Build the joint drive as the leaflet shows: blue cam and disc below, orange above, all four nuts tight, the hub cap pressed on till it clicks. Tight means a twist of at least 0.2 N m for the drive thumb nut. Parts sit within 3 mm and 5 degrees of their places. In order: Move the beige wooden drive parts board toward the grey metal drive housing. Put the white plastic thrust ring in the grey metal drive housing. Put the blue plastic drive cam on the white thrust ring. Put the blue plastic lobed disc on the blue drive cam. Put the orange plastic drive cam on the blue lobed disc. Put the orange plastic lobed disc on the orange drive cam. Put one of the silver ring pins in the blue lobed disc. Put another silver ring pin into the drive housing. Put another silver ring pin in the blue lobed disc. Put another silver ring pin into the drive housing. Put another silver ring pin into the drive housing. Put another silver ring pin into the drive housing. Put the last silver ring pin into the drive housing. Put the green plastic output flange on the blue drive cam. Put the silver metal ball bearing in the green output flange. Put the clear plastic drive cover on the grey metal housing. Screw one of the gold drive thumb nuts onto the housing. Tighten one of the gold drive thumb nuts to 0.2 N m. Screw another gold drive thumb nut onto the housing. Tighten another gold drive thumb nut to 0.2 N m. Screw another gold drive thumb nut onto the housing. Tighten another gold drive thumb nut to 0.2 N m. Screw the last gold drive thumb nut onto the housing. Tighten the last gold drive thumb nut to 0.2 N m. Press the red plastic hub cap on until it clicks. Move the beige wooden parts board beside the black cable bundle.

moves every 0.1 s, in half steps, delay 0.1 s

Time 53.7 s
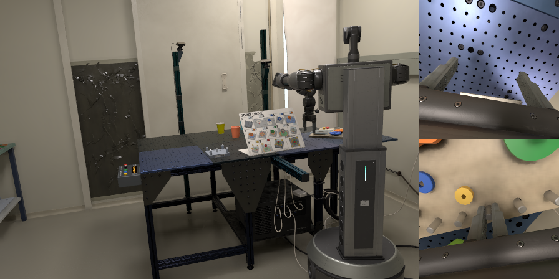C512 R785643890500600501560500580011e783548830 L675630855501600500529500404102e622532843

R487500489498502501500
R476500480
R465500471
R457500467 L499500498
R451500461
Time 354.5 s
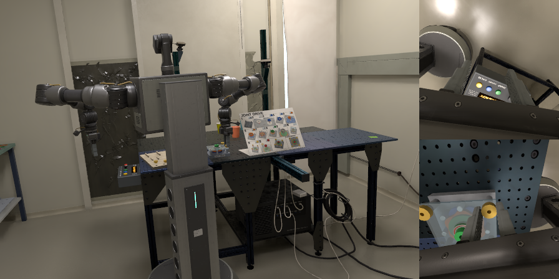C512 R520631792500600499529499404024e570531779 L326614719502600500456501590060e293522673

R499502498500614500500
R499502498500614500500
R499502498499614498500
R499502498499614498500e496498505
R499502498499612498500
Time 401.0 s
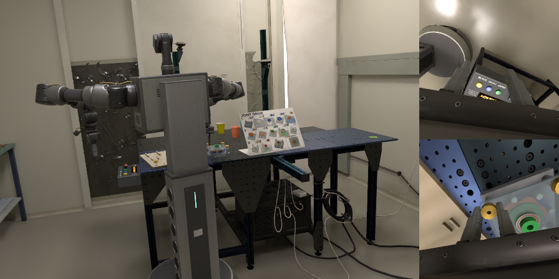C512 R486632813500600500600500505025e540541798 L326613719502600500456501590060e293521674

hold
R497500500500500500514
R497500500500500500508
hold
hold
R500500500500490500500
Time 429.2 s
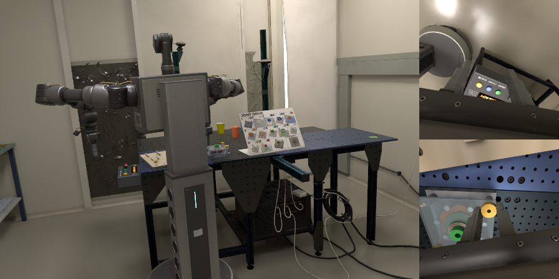C512 R486632813501600500462500593025e539536799 L326613719502600500456501590060e293521674

R496500498498622501500
R497500500500622500500
R500500500500500500500
hold
hold
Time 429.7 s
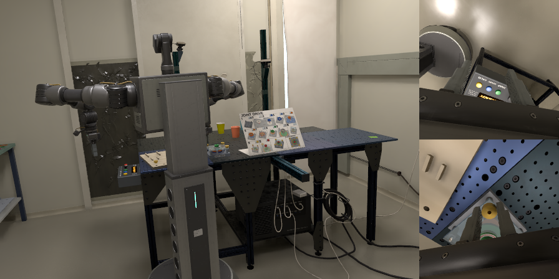C512 R486632813500600500518500598026e539539799 L326614719502600500456501590060e293521674

hold
hold
R500500500500500500515
R500500500500500500511
hold
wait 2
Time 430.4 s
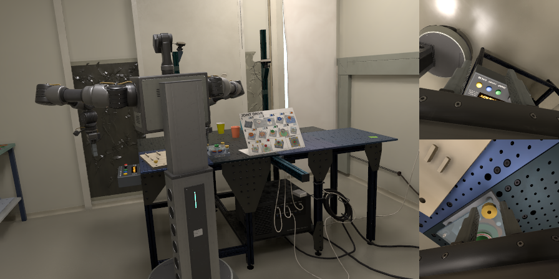C512 R486632813500600500515500599036e539539799 L326613719502600500456501590060e293521674

R499488498
R498470497500498500500e500474503
R477458485500486500500e481456511
R444456466500468500500e449448521
R415466450500454500500e421458527 Le500496500
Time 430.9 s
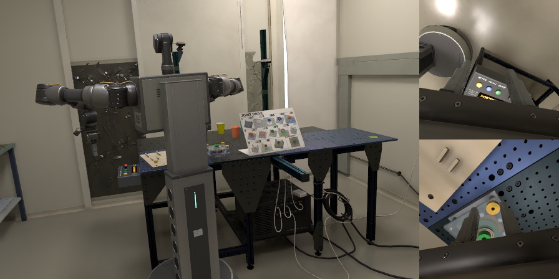C512 R483625811500600500508500600036e538534800 L326613719502600500456501590060e293521674

R401484440500444500500e403480529
R397498434499440498500e390496521
R395500435500440500500e383500519
R398500435500440500500e381500508
R397500434498440501500e375484500
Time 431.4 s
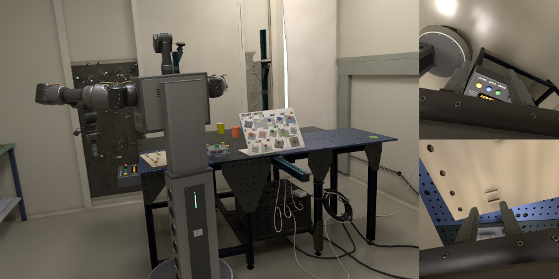C512 R456622795500600500458500591036e513529806 L326614719502600500456501590060e293521674

R394498433498440501500e372478493
R395500435500440500500e374486484
R397500434500440500500
R397500434500440500500
R398500435498442501500
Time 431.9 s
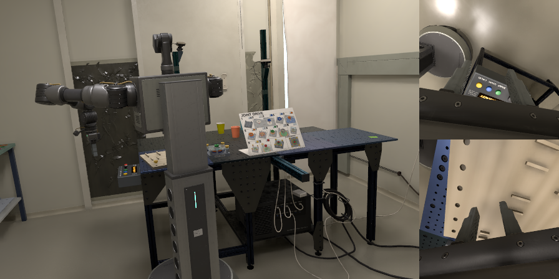C512 R428622778501600500416501555036e479526803 L326614719502600500456501590060e293521674

R400504438498442501500
R415516445501450502500
R433528457501462502500e427516459
R456534472500476500500e449518470
R480532489498488501500
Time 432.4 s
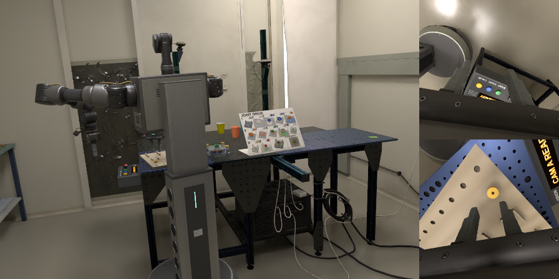C512 R406627764501600500401501514036e453528792 L326614719502600500456501590060e293521674

R496522498
hold
hold
hold
R500502500
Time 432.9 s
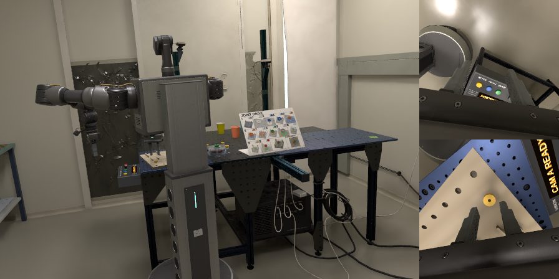C512 R405630764500600499401500511036e450532790 L326613719502600500456501590060e293522673

R500516500503500500500
R501532502
R500544500
R500550500
R500542500
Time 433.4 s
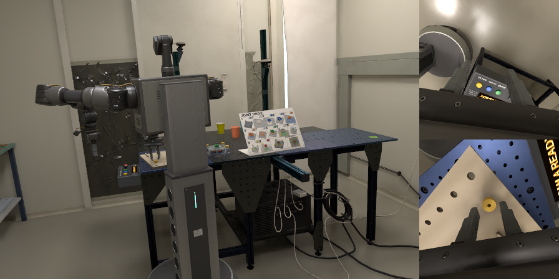C512 R404638764500600501401500511036e449536790 L326613719502600500456501590060e293522673

R501526502
R502512499
hold
hold
hold
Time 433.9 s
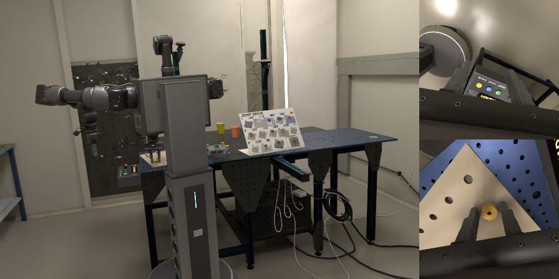C512 R405643764500600501401500511036e449541789 L326613719502600500456501590060e293522673

R498498501500500500478
hold
hold
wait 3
R502496499
R502490499
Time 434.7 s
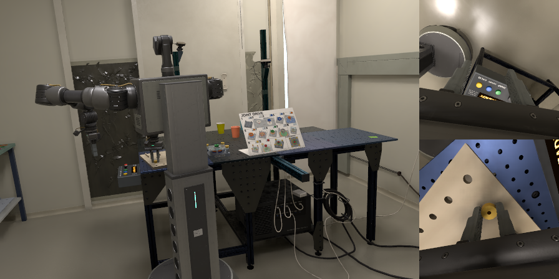C512 R404642764500600501401500511024e449541789 L326614719502600500456501590060e293522673

R501478502
R501464502
R502450499
R500436500
R515432504499488498500e516442513 Le500502500
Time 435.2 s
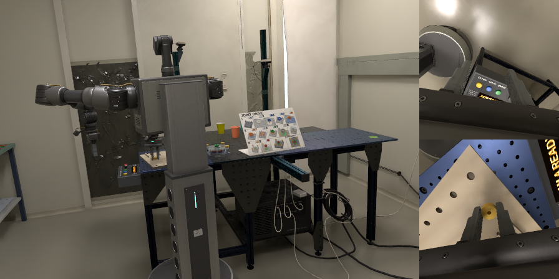C512 R404635764500600501401500511024e450536790 L326614719502600500456501590060e293522673

R541434510499466498500e536436523
R572450518500438500500e561442535
R600474527498414501500e579458539
R618494532499400498500
R622500531499396498500
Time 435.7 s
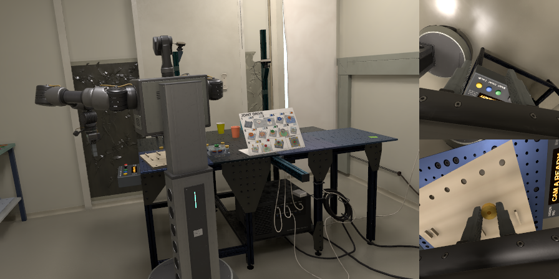C512 R418621767500600501405500470024e462522797 L326614719502600500456501590060e293522673

R622500531499392498500
R622498531499392498500
R622500531500394500500e621492522
R625500531500392500500e631492515
R622500531500392500500e645510508
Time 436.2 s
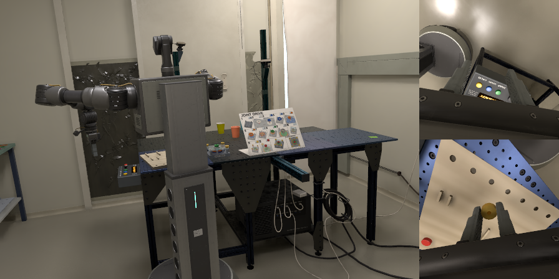C512 R450621775500600500471500404024e491518805 L326614719502600500456501590060e293522673

R624500533499392498500e657522497
R620502530499396498500
R611506529500402500500e643522470
R592514523502418499500e623536467
R572526518502436499500e591536470
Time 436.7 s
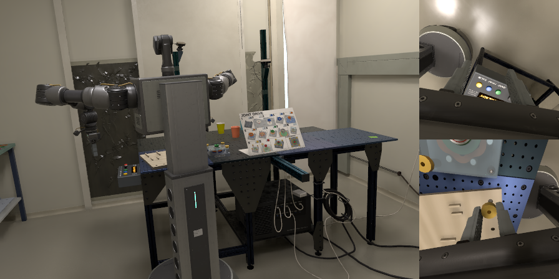C512 R482622783499600500560500420024e531522802 L326613719502600500456501590060e293522673

R543534512502460499500
R517530507500482500500
R504522502500494500500
R500508500
hold
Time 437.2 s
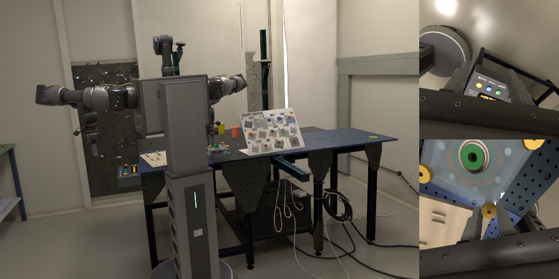C512 R492629785500600500583500444024e544529797 L326614719502600500456501590060e293522673

hold
hold
R500500500
R500504500499500498500
R501506502
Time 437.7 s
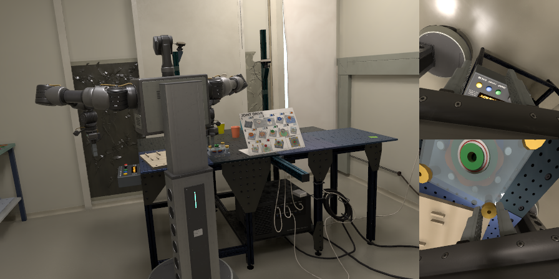C512 R492629785500600500583500444024e544530797 L326614719502600500456501590060e293522673

R501508502
R500508500
R500508500
R500506500
R500508500
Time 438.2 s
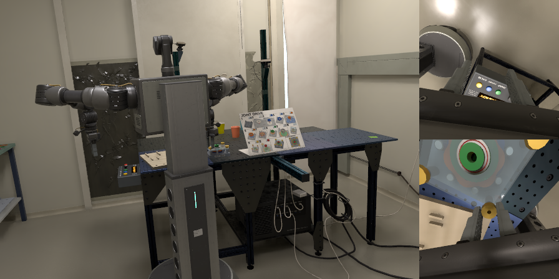C512 R492631785500600500583500444025e543531798 L326613719502600500456501590060e293522673

hold
R501500502
hold
hold
hold
